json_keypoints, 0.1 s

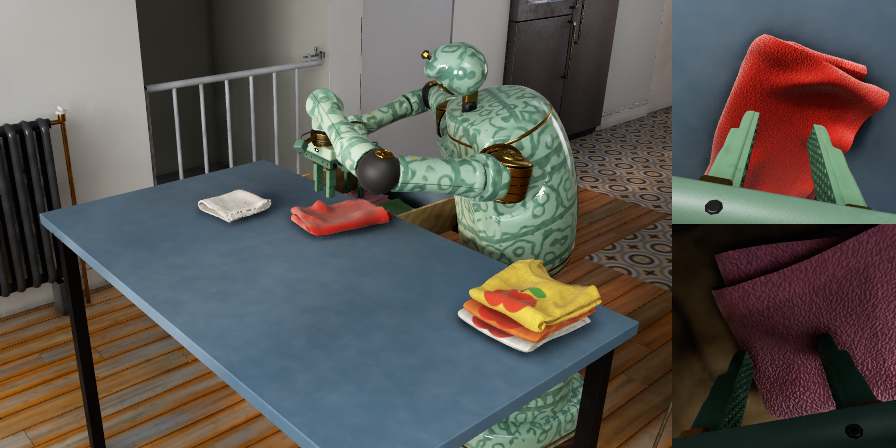R 404 -485 691, -1 0 -100, -57 82 0, 52. L 543 51 903, 1 -1 -100, 50 -87 1, 40. Base. Camera 672 1763 1553, -8 -91 -40, -100 9 0
{"right": {"points": [404.8, -484.6, 810.7, 424.4, -514.1, 690.5, 383.3, -455.3, 690.8]}, "left": {"points": [541.8, 51.9, 1023.4, 557.4, 25.2, 903.6, 527.7, 77.0, 903.1]}, "base": [0.0, 0.0, 0.000]}

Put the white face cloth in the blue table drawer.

{"right": {"points": [405.1, -484.6, 829.0, 424.9, -514.2, 708.9, 383.8, -455.4, 709.1]}, "left": {"points": [541.7, 51.9, 1023.4, 557.3, 25.2, 903.7, 527.6, 77.0, 903.2]}, "base": [0.2, 0.1, 0.000]}
